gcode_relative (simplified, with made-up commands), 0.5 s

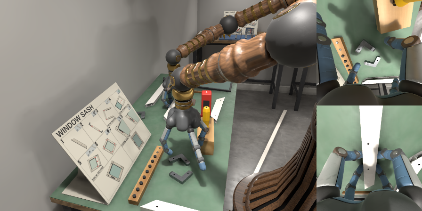R 666 96 17, 0 -3 -100, 84 -54 2, 51, tips 0 -35 177, 35 3 177, 3 35 178, -35 -2 177. L 412 506 79, 0 0 -100, -63 -78 0, 109, tips 0 70 179, 144 0 160, 0 -58 179, -146 0 157. Base. Camera 83 1179 653, 48 -75 -46, -85 -52 -6

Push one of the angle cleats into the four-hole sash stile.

T1 G91 G1 X0.0 Y0.0 Z0.0 A0.0 B0.0 C0.0 S36.0
T2 G91 G1 X2.1 Y-6.1 Z-0.6 A0.0 B0.2 C5.8 S63.0
T2 M100 (thumb) 0.0 -20.3 0.1
T2 M100 (middle) 0.0 19.5 0.1
